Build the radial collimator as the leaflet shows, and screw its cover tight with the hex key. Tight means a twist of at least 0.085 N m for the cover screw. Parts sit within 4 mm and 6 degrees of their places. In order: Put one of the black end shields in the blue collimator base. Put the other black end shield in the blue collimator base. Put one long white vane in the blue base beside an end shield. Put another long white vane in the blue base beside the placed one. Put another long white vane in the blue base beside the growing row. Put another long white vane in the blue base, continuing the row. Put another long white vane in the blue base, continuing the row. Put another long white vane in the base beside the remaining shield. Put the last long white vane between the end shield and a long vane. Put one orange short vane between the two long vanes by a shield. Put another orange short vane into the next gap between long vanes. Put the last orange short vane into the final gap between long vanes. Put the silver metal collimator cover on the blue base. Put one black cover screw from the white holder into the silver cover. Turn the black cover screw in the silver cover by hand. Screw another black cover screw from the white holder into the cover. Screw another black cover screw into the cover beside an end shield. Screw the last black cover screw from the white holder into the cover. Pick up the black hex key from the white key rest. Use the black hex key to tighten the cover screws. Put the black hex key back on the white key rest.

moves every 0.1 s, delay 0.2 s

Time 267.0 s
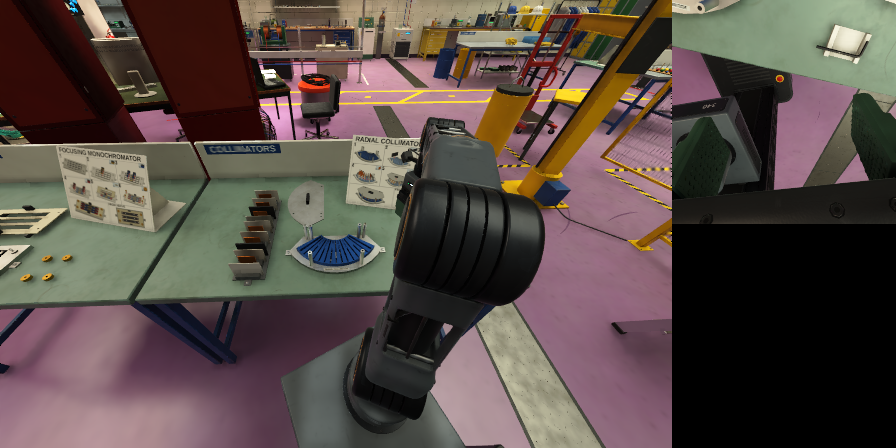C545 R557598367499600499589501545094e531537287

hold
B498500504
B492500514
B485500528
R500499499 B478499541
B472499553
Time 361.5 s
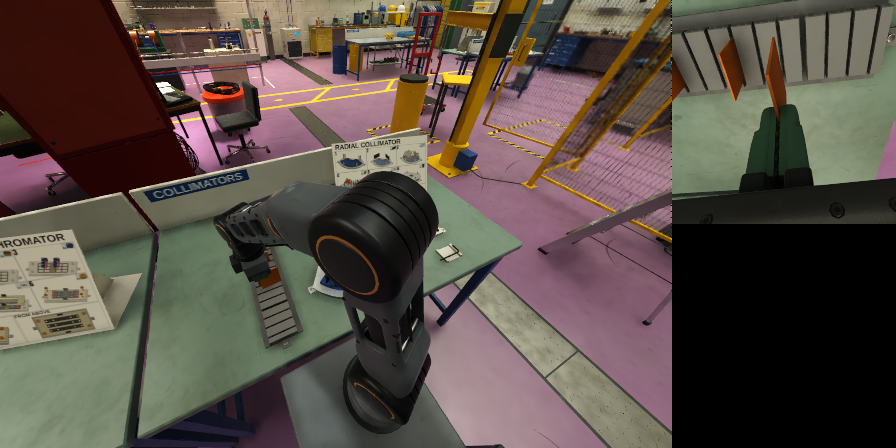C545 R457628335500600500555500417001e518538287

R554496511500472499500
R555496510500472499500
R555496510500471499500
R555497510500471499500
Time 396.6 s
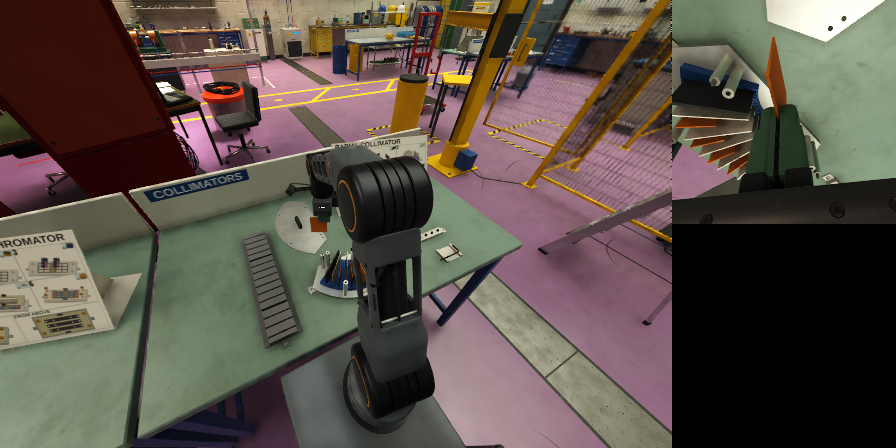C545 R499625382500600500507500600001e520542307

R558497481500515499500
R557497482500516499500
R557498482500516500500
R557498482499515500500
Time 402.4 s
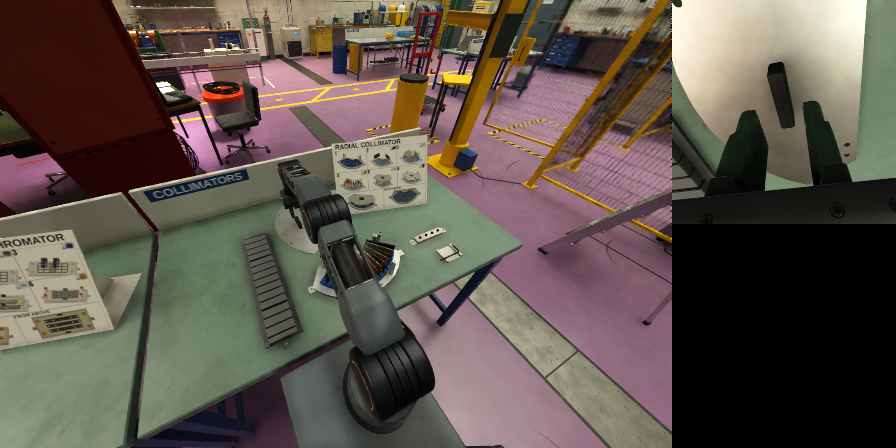C545 R463652421500600499591500542030e498586346

hold
R500509499
R500519497
R500524497500499500500
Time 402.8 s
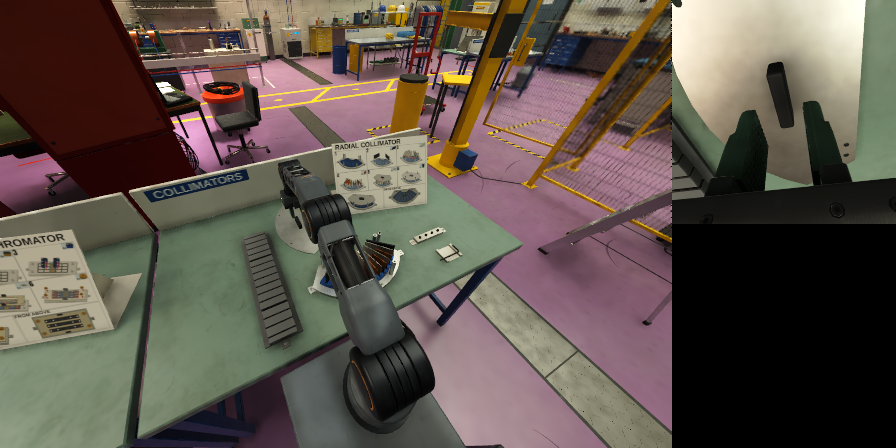C545 R463652421500600500591500542030e498586346

R500523498
R500520499
R499516499500500500470
R500509500
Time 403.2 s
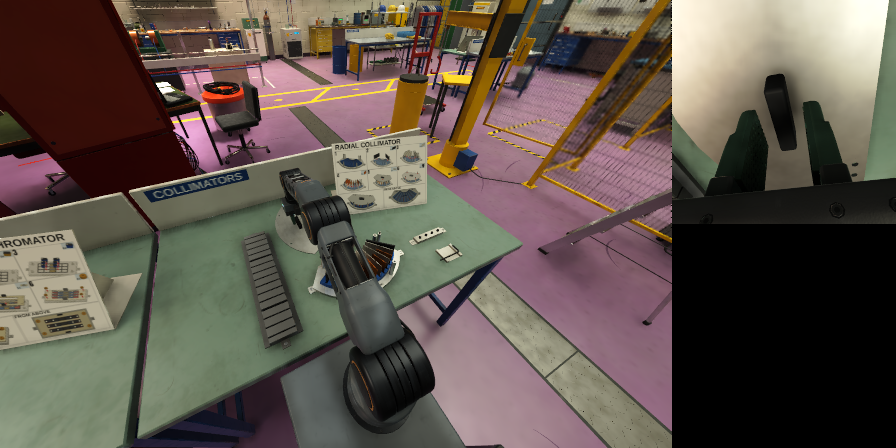C545 R463662420500600500590500543030e497589346

R500503500
hold
hold
R500500500
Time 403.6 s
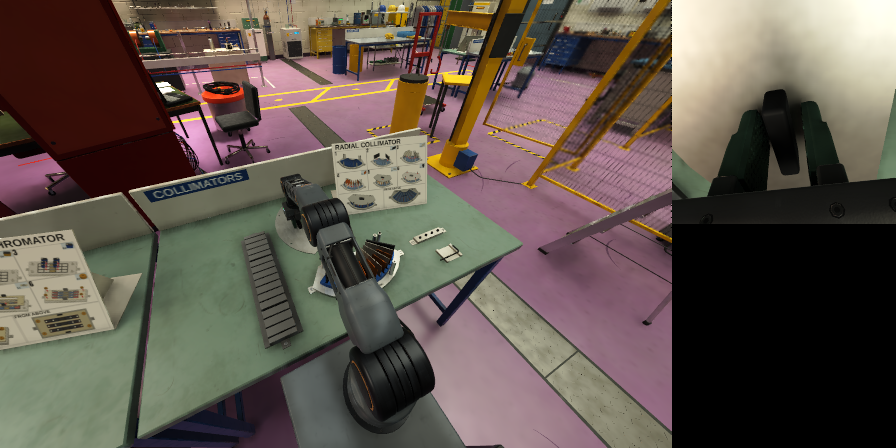C545 R463666420500600500590500543019e497590347

R500498500
R500489500
R499477500500499500500
R497465501500495500500
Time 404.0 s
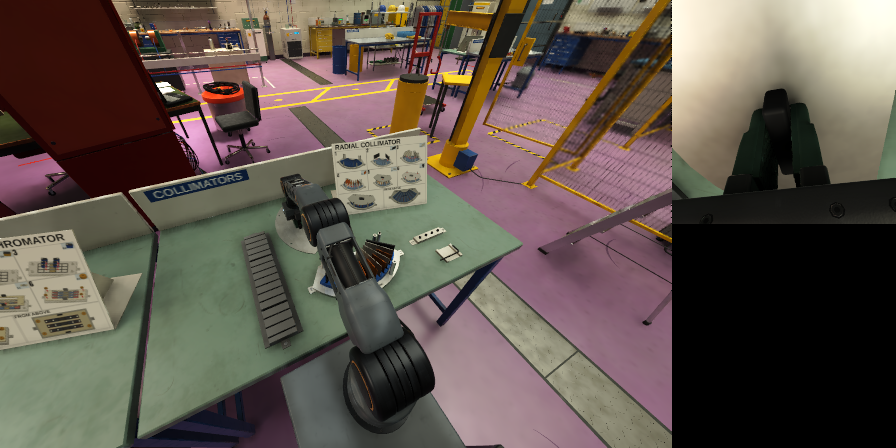C545 R463665419500600499590500543014e497589346

R494459501500491500500
R492456501500485500500
R493456499500480500500
R502463492501478500500
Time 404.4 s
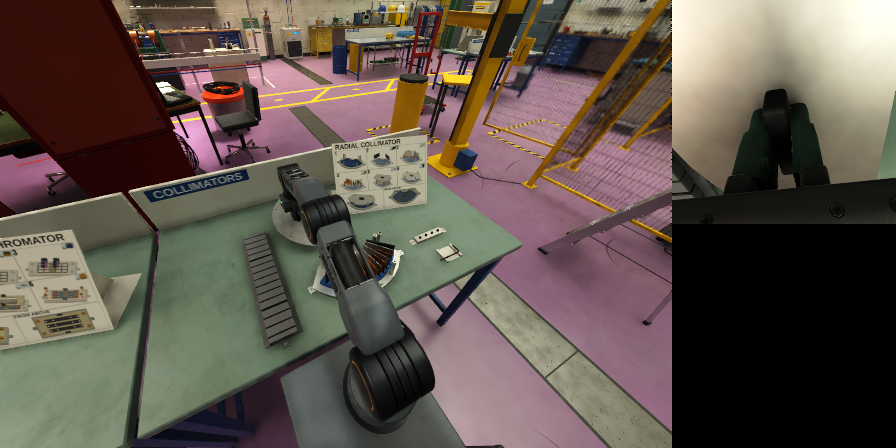C545 R462651420500600499585500552014e497586345

R513474483500478500500
R527485474500479500500
R535493468500479500500
R539497465500479500500
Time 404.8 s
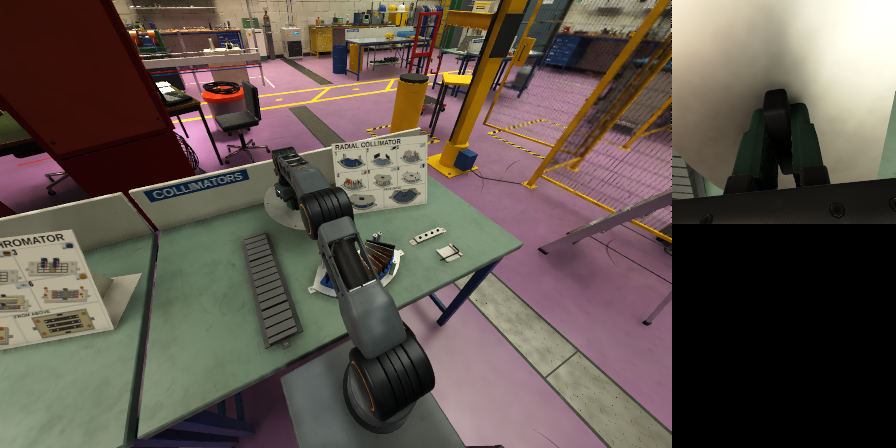C545 R464637415500600500563500577014e501571338

R540498465499479500500
R539498465499479499500
R539498465500479499500
R539498465500480499500
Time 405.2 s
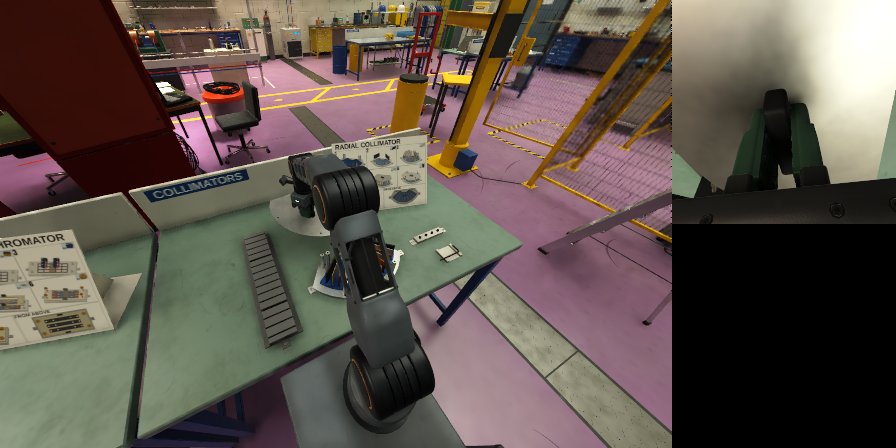C545 R481637400499600500535500594014e511554325

R540498466499480499500
R540498466499479499500
R539498466499479500500
R539498466500479500500
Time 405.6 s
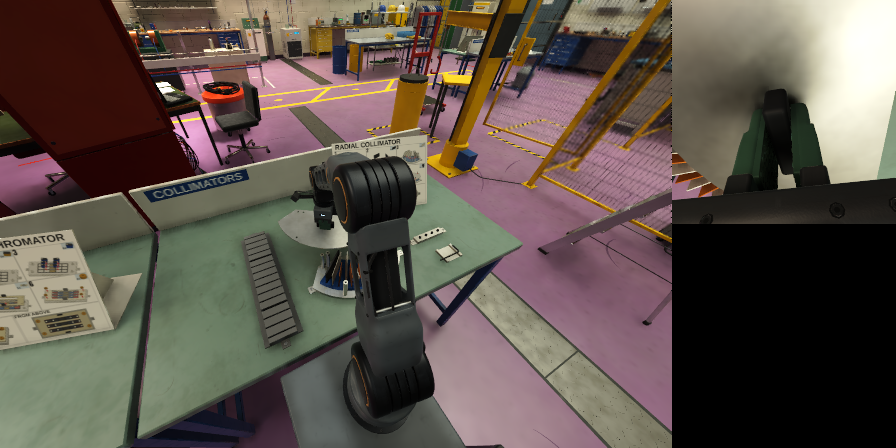C545 R498637385500600500503500600014e519545312

R539498467500480499500
R537498468500481499500
R532500472499483500500
R522506481499488500500
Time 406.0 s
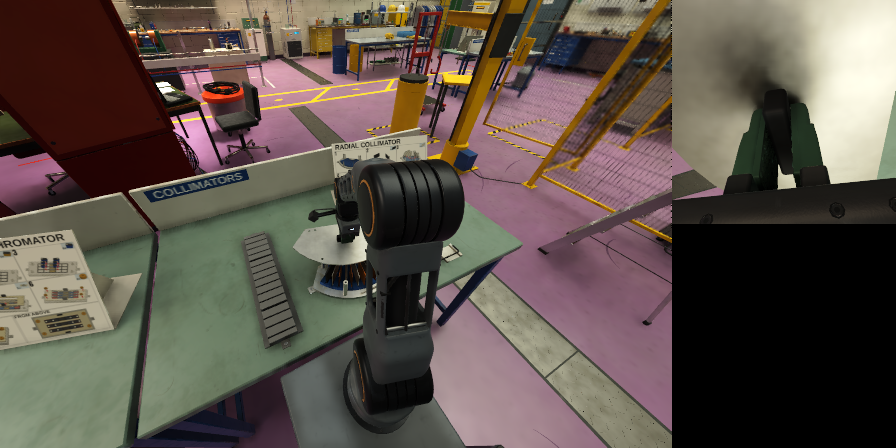C545 R515637371500600501472499596014e525539299

R512510491500494499500
R504507498500498499500
hold
R500498500
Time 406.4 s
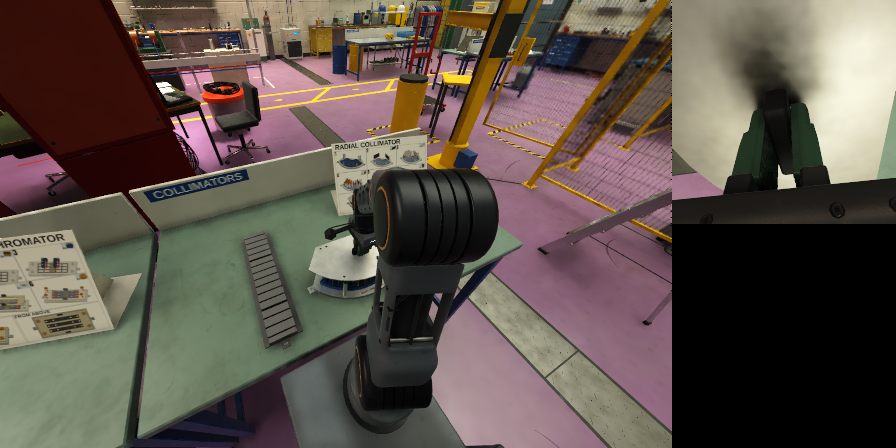C545 R523640364500600500457500590014e527539296

hold
hold
R501500500
R501503501
R501504500500500501500
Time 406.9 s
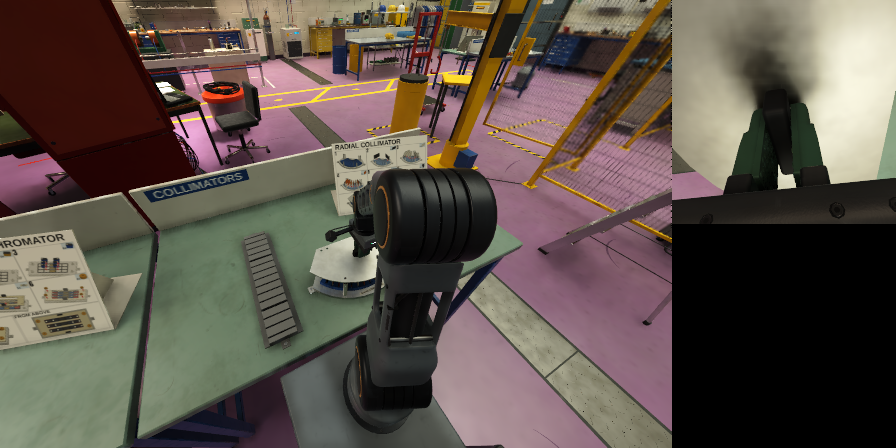C545 R524641364500600500457500590014e527539297

R500503500
R500503500
R500503500
R500503500
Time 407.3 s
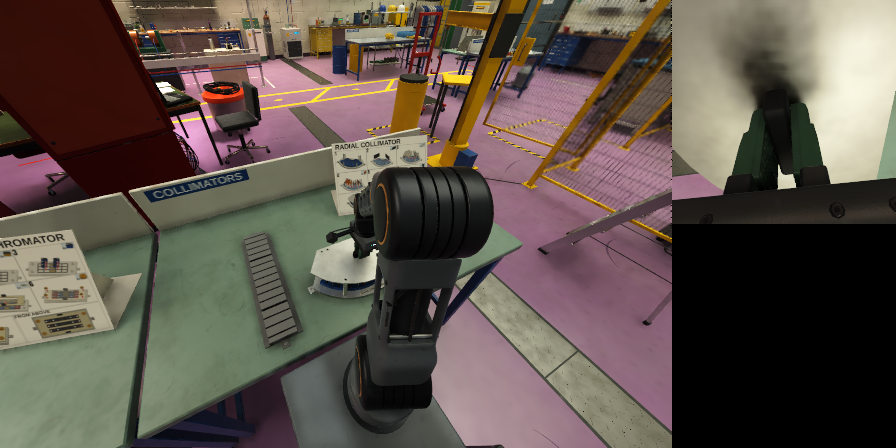C545 R524643364499600500457499590014e527539299

R500504500
R500505500
R500504500
R500502500500500500500
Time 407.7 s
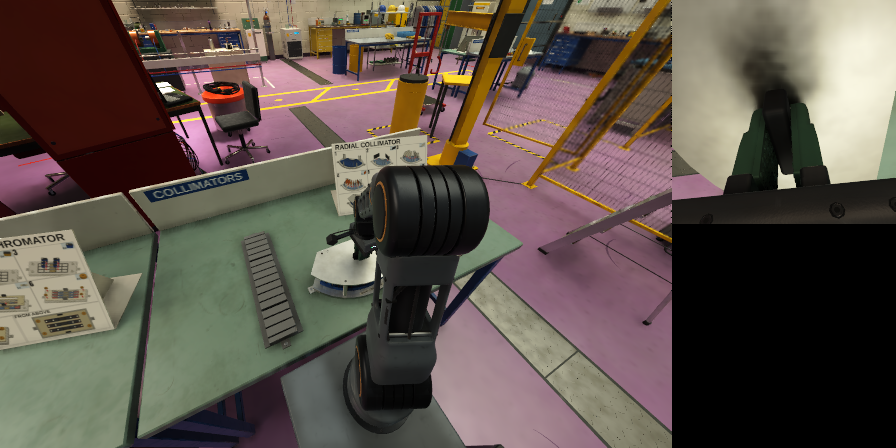C545 R524645364499600500457500590014e527539300

hold
R500499500
hold
hold
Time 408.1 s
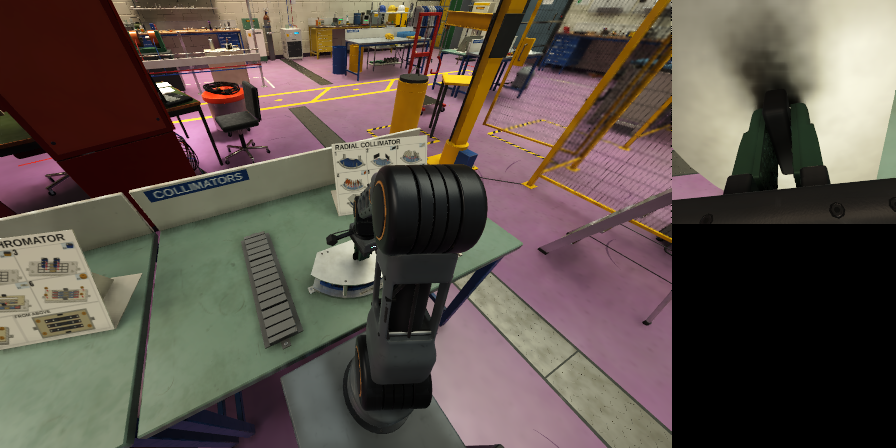C545 R524645364499600499457500590014e527540300

hold
hold
hold
R500498500
hold
hold
hold
R500500500500500500510
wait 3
R500496500
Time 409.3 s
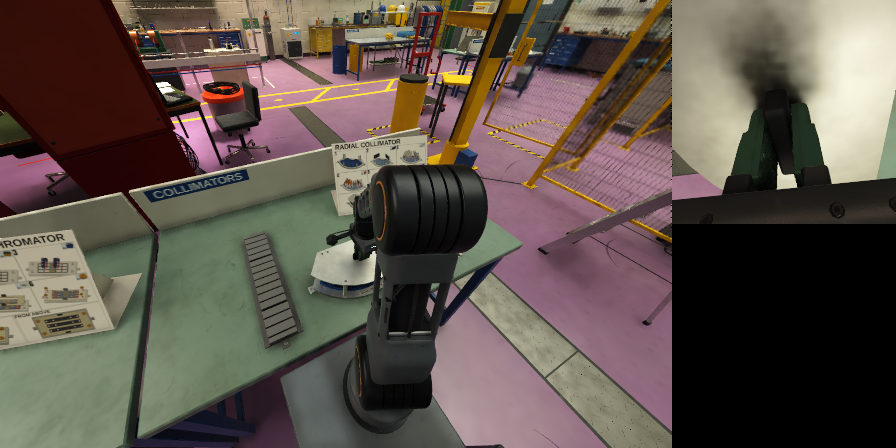C545 R524645364499600500457500590023e527540300

R500485500
R496476499
R486475496
R472478492
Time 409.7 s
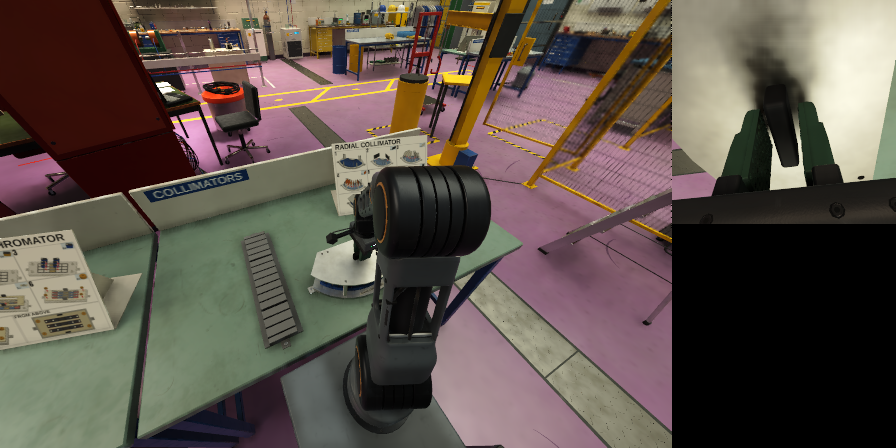C545 R524640364499600500457500590024e527538296

R455481487
R443484483
R438486481
R438487478
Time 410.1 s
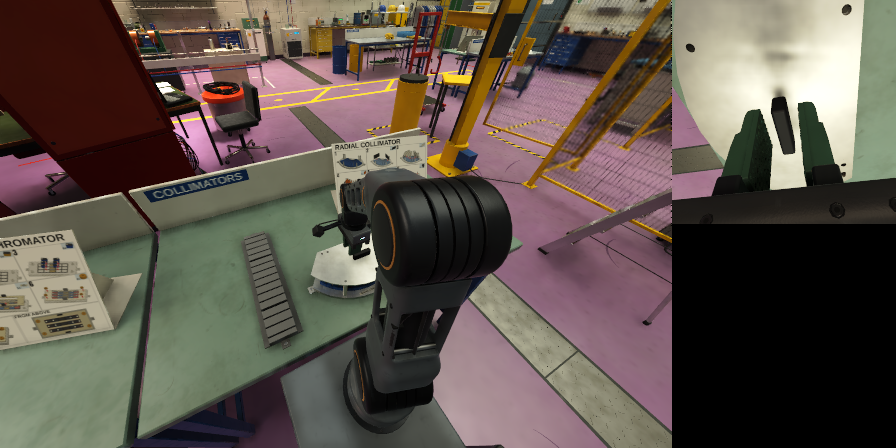C545 R509631359500600500457500590024e525537288

R439488474
R441490469
R445493463
R449494457
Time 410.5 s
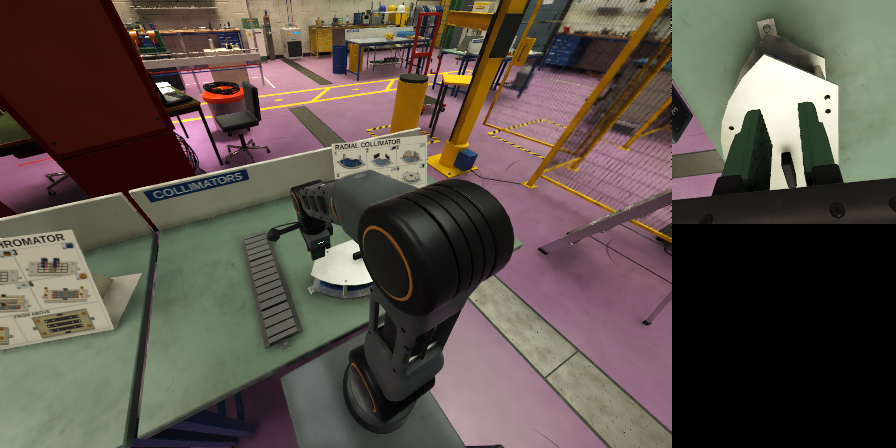C545 R483625349500600500457500590024e523537285

R452496452
R456499449
R461500446
R465500442499501501500
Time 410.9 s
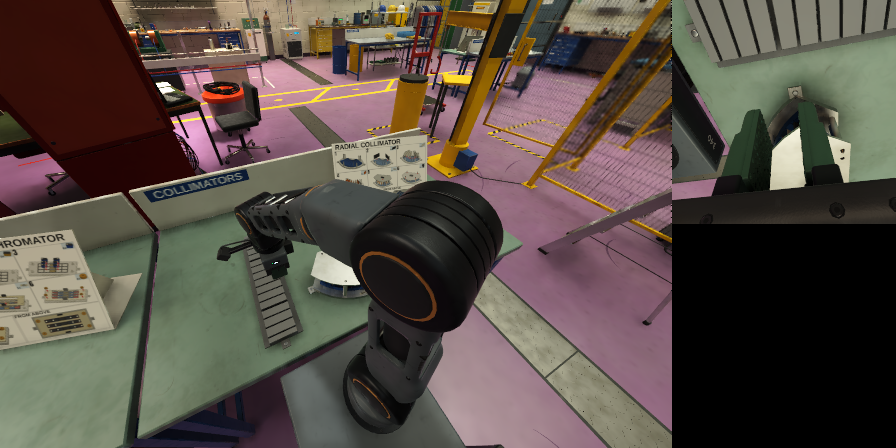C545 R461623329501600500457500590024e522537283

R470501439
R474501438
R478501437
R482501435
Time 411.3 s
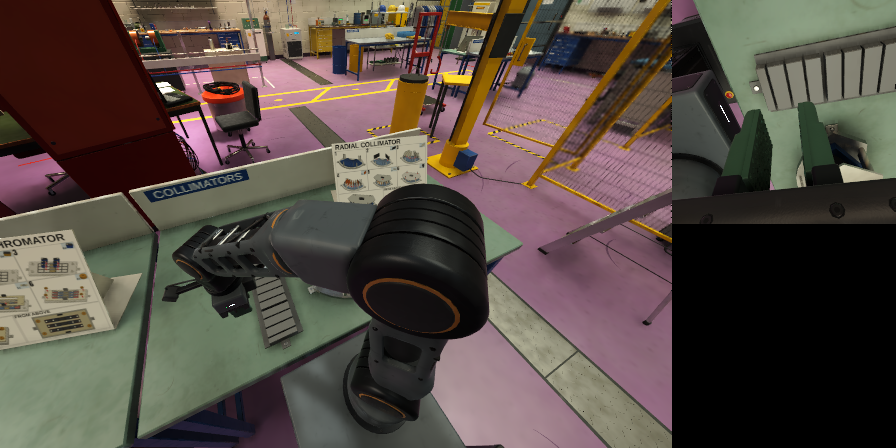C545 R448623304500600500458500591024e520537281

R486500434
R490500434
R491501436
R492501443
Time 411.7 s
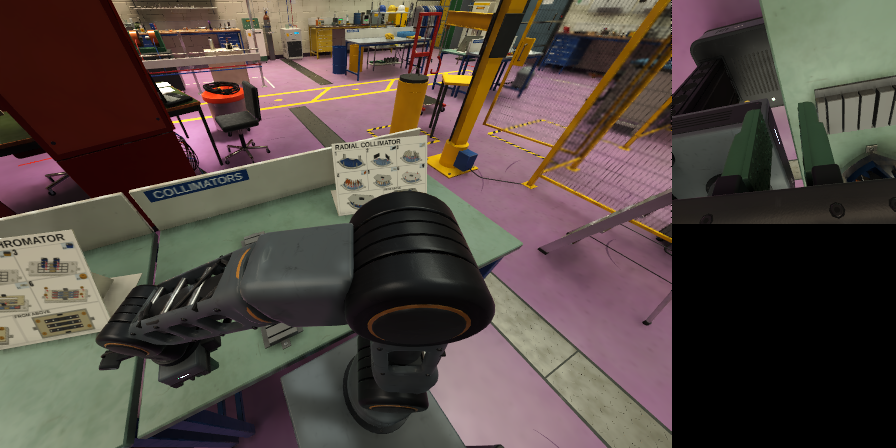C545 R441623276500600501458500591024e517537278

R494501458
R497500473
R498500488
R499501497
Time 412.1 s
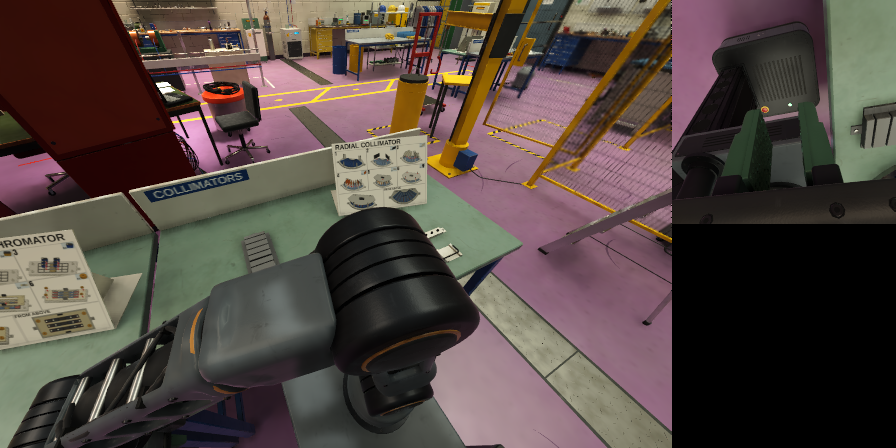C545 R438623255500600501458500591024e512538275

hold
hold
B499500498
B495500492
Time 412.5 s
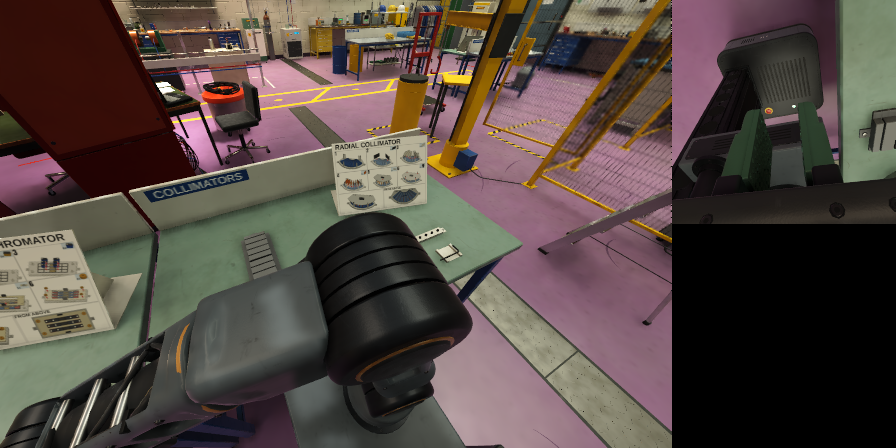C545 R438623253500600500458500591024e512538274

B488500481
B481501468
B475501456
R500500501 B469502447
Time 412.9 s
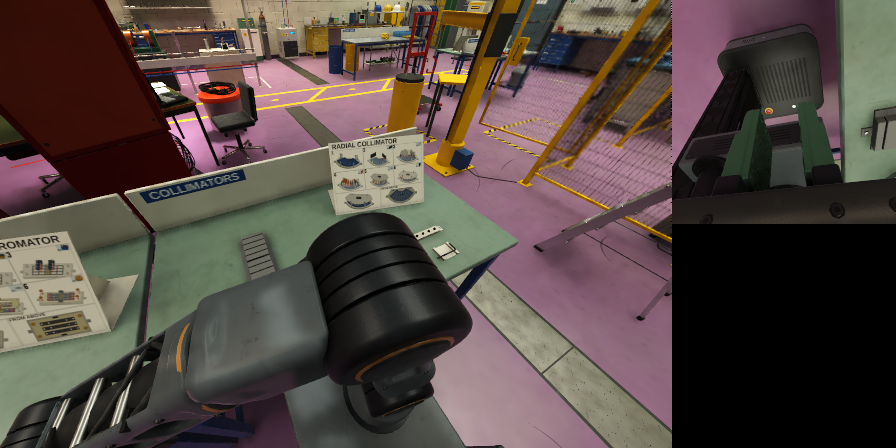C545 R438623253500600500458500591024e512538273

B463502440
B459503433
B456503428
B453503424
